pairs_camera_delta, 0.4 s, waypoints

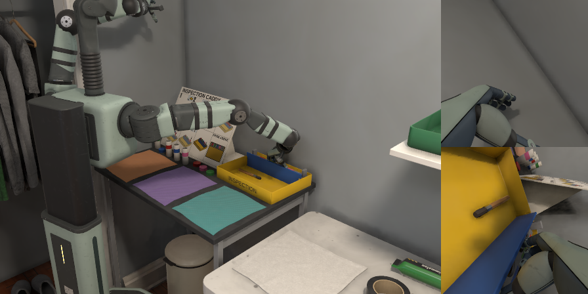R 236 82 1701, 26 79 56, -66 -28 70, 60, tips 12 -10 103, 12 89 104, 5 36 62, -8 34 55. L -282 -579 1756, 26 25 93, 19 94 -30, 80, tips 12 7 104, 18 -85 106, 3 -86 105, -11 -86 102. Base. Camera 757, 0 -93 -38

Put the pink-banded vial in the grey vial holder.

R: position x=-2 y=-11 z=-6 grip=+1 thumb thumb_x=+0 thumb_y=+0 thumb_z=+0 index index_x=+0 index_y=+0 index_z=+0 middle middle_x=+0 middle_y=+0 middle_z=+0 ring ring_x=+0 ring_y=+0 ring_z=+0 | L: position x=+0 y=+0 z=+0 grip=-1 thumb thumb_x=+0 thumb_y=+0 thumb_z=+0 index index_x=+0 index_y=+0 index_z=-1 middle middle_x=+0 middle_y=+0 middle_z=+0 ring ring_x=+0 ring_y=+0 ring_z=+0 | base forward=+0 left=+0 turn_left=+0.0
